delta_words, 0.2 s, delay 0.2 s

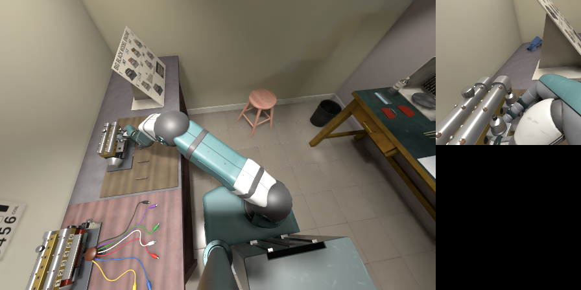R -532 689 445, -82 55 -17, -19 2 98, 11, tips 15 28 124, 15 63 126, 6 44 68. Base. Head -9 60. Camera 1709, 0 87 50, 100 0 0

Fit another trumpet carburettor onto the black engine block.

R right 0 open 6t500495500i500505500m500500500 B500500500
